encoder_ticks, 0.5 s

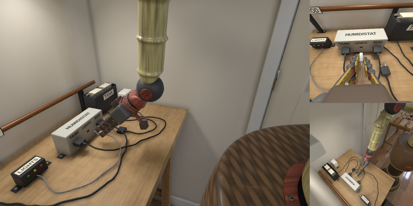R joints 65 41 37 94 -47 -40 8, 417 -512 74, 65 -29 -70, -40 -92 1, 14. Torso joints 417. Camera 243 62 470, -4 -89 -45, -100 5 -2
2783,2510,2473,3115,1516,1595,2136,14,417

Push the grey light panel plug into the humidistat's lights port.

2775,2526,2469,3098,1520,1601,2140,0,417
